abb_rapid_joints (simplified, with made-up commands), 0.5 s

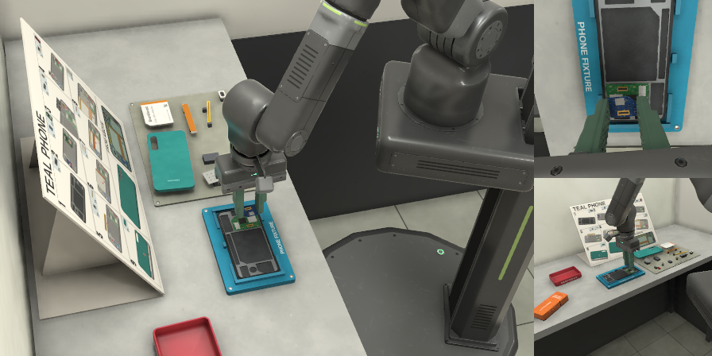R joints -51 48 99 1 34 113, 386 296 50, -2 -1 -100, 89 46 -2, 26. Torso joints 507. Camera 285 1229 1060, 6 -71 -71, -99 -14 6
MoveAbsJ [-50.6,48.5,99.2,0.6,33.5,112.5], v10, fine, tool0;
g_MoveTo 25.9;
Set_torso [506.5];

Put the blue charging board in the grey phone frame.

MoveAbsJ [-61.0,51.4,92.1,1.5,37.3,125.3], v300, fine, tool0;
g_MoveTo 23.1;
